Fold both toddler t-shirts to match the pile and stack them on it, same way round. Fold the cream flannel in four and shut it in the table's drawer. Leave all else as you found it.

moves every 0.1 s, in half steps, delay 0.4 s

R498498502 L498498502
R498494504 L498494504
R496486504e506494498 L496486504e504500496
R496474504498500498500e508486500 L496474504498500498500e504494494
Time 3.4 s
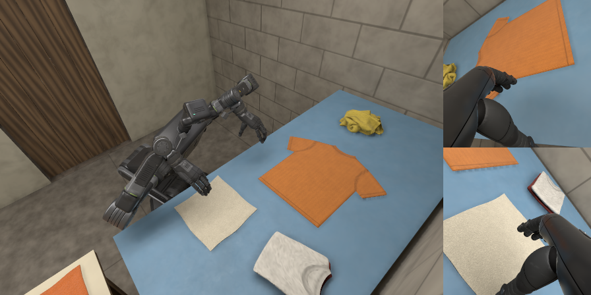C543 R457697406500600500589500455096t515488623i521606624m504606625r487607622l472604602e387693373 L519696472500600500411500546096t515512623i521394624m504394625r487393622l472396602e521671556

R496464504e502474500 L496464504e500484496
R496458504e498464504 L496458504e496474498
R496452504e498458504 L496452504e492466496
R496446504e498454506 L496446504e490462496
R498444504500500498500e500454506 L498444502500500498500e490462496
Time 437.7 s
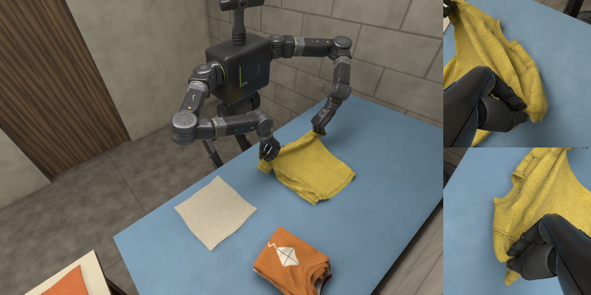C543 R530703446467593482582538543000t515537625i521551626m504550625r488547622l472549609e455632419 L607707491524597511589474538000t514463626i520450625m504450625r488453621l472451609e639635563

R500524502498498504500 L498520500504502488500
R498526502496498506500 L500520500504500488500
R498526502 L498522498506500488500
R500526502498500504500 L500522498504500490500
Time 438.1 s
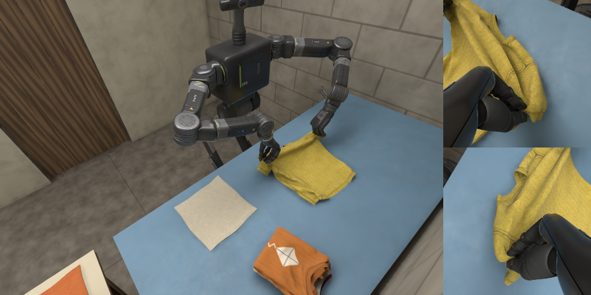C543 R530706446464592481581540543000t515537625i521551626m504550625r488547622l472549609e457634419 L607711491530595513587468537000t514463626i520450625m504450625r488453621l472451609e638636561

R502526504 L498522496502500492500
R502526506 L498520496502500494500
R504524506 L496520494
R506520508 L496516492502500498500
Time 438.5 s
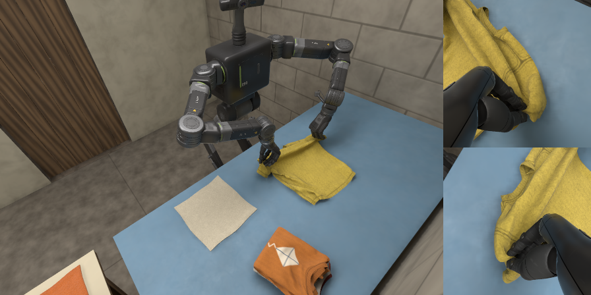C543 R530713446461590480579544543000t515537625i521551626m504549625r488547622l472549609e460637419 L608716490538591515584459535000t514463626i520450625m504450625r488453621l472451609e638637557

R506518510 L496514492500500498500
R506514508 L496512494500500498500
R504510506 L496510496500500498500
R502506504 L496504498
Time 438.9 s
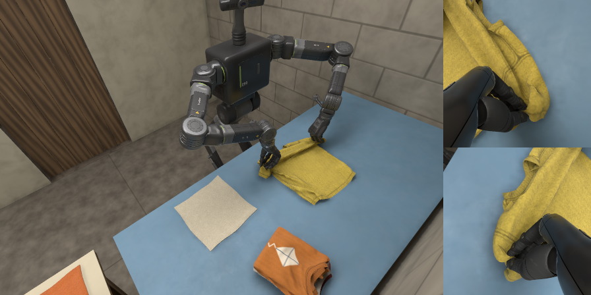C543 R531717447461590480579544543000t515537625i521551626m504549625r488547622l472549609e463640419 L607719489540590516583457535000t514463626i520450625m504450625r488453621l472451609e637639553

hold
L498498500
hold
hold
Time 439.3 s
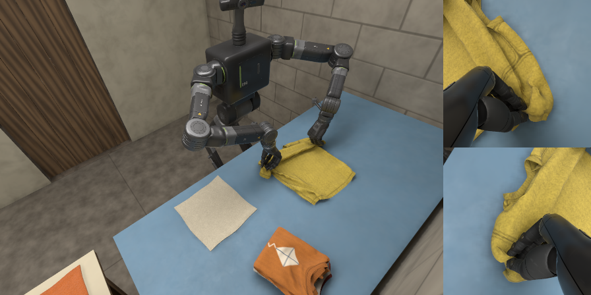C543 R532720448461590480579544543000t515537625i521551626m504549625r488547622l472549609e464641419 L607722488541590517583456535000t514463626i520450625m504450625r488453621l472451609e636640551

Ri499488496
Rt501513495i499495498m500501499r499505501l499505501
Rt500498498i500509500m500512500r499518502l498513501
Rt500486499i499519500m500521501r499520500l499520501
Rt501483500i500520500m500516500r500519499l501520499
Ri500515499m500512500r501510499l502512499
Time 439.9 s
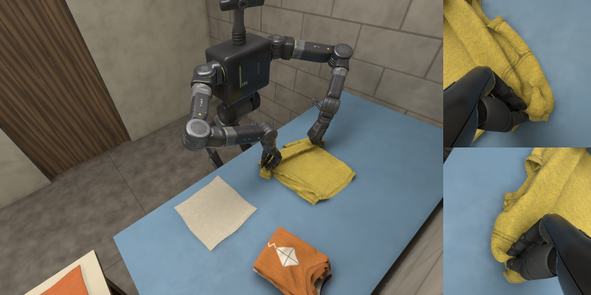C543 R532720448461590480579544543000t515537625i522551626m504550625r488548622l472550609e464641419 L607722488541590517583456535000t514463626i520450625m504450625r488453621l472451609e636640551

Rt500494500i500506499r501506499l501507499
Rt500499500i500501499
Rr500501500
hold
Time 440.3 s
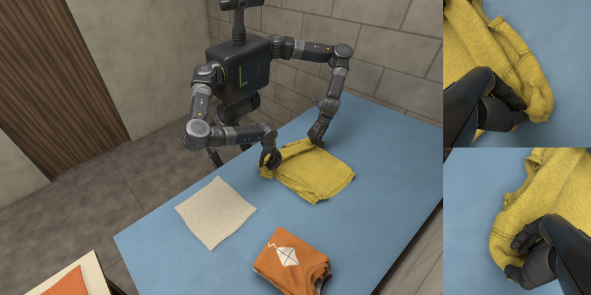C543 R532720448461590480579544543032t515523625i521571626m504569625r487570622l472572610e464641419 L607722488541590517583456535000t514463626i520450625m504450625r488453621l472451609e636640551

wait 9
R498490500502498496500t500503500i500498500m500497500r500497500l500497500
R496482498504498492500i500500501m500499499r500495500l500495500
R494474496506496488500t500508499i500497500m500498500r500495500l500495500
R492472494506494488500t500501500i500501500m501500500r500499500l500499500
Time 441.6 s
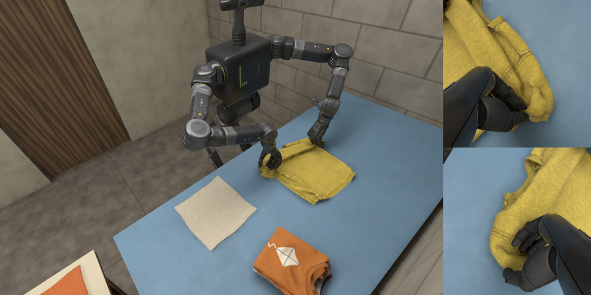C543 R532720448461590480579544543036t515522624i521572625m504572625r487572622l472575609e464641419 L607722488541590517583456535000t514463626i520450625m504450625r488453621l472451609e636640551

R492470492508494486500t500505499i500497499m500498500r500497500l500497500
R490470488509494484500t500497500i500499500m500499500r500502500l501501500
R488474486511490484500
R485476482511484484500e454488509
